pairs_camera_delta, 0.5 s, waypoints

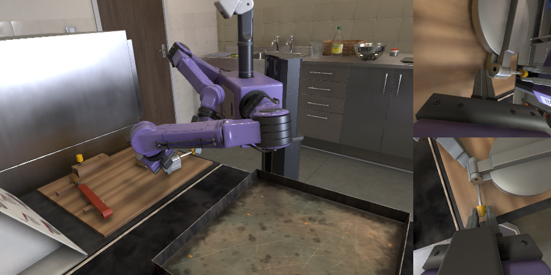R -42 44 1035, -30 95 -5, -65 -17 74, 18. L -133 106 943, 16 51 85, 61 -72 32, 0. Base. Camera 489, -6 -92 -39

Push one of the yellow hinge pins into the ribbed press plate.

R: position x=-12 y=+5 z=-9 rotation rx=+0.0 ry=+0.2 rz=-0.5 grip=-18 | L: position x=+5 y=-1 z=+4 rotation rx=+0.5 ry=+0.0 rz=+0.0 grip=+1 | base forward=+0 left=+0 turn_left=+0.0
